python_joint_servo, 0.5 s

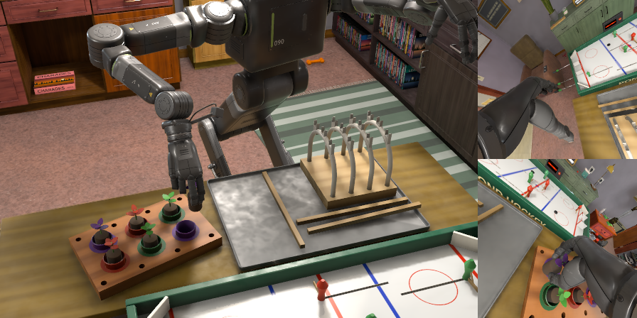R joints 69 95 -77 109 64 -49 42, 417 -508 119, 0 1 -100, 96 -27 0, 29, tips 15 24 124, 24 68 126, 7 69 125, -10 41 61, -21 40 55. L joints 100 10 -48 66 47 -106 38, 599 81 426, 0 0 -100, -100 0 0, 96, tips 15 12 123, 21 -106 124, 4 -106 125, -13 -107 122, -28 -104 102. Torso joints 287. Base. Camera 1406 -931 979, -71 40 -58, 50 87 -2
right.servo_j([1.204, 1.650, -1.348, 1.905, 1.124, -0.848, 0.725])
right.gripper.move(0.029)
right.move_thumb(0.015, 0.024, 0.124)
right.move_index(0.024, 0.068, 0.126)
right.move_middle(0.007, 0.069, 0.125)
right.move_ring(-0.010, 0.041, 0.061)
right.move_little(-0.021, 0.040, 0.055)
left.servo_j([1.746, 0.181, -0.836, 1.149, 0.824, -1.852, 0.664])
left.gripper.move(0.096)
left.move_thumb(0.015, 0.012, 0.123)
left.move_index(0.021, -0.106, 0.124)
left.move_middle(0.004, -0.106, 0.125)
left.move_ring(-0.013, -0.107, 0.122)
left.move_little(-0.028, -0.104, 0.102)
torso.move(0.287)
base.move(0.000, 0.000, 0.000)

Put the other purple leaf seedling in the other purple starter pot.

right.servo_j([1.183, 1.569, -1.343, 1.778, 1.002, -0.928, 0.950])
right.gripper.move(0.014)
right.move_thumb(0.015, 0.029, 0.124)
right.move_index(0.023, 0.066, 0.125)
right.move_middle(0.007, 0.067, 0.125)
left.servo_j([1.746, 0.182, -0.835, 1.150, 0.824, -1.852, 0.664])
